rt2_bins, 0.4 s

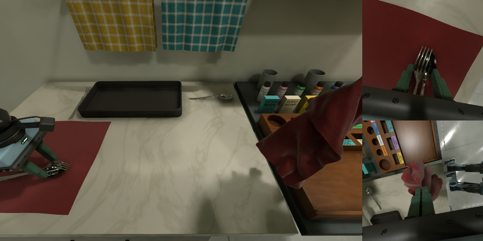R 408 -255 1103, -1 -2 -100, -100 1 1, 2. L 434 359 829, 0 -6 -100, -100 -5 0, 38. Base. Head 0 45. Camera 227 0 1206, 71 0 -71, 0 -100 0

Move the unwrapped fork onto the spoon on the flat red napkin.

0 128 128 128 128 128 128 251 128 128 141 128 128 128 168 128 128 128 128 128
